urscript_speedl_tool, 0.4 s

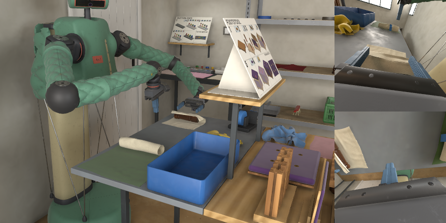R -48 452 1547, 8 99 15, -46 17 -87, 0. L 129 518 1802, -49 15 -86, -87 0 50, 110. Base. Camera 1385, 1 28 96, 100 -2 0

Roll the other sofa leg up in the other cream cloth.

speedl(in_tool([0.000, 0.000, 0.000, 0.00, 0.00, 0.00]), a=5) # right
rq_move(254) # right
speedl(in_tool([-0.015, -0.001, 0.011, 0.00, 0.00, 0.00]), a=5) # left
rq_move(1) # left
set_base([0.000, 0.000, 0.000])
